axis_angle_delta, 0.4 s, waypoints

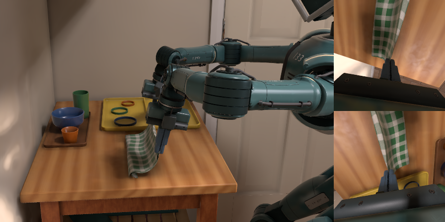R 546 37 830, 20 8 -98, 89 40 21, 2. L 454 243 831, 20 8 -98, -89 -41 -22, 2. Base. Camera 116 1223 1320, 29 -89 -34, -95 -32 2

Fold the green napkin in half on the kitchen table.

right position: -6.4 -2.9 -4.1; rotation: -0.42 0.91 0.00 10.8; gripper: 0.5
left position: -6.5 -3.0 -4.1; rotation: -0.42 0.91 -0.01 10.8; gripper: 0.0
base: 0.0 0.0 0.0
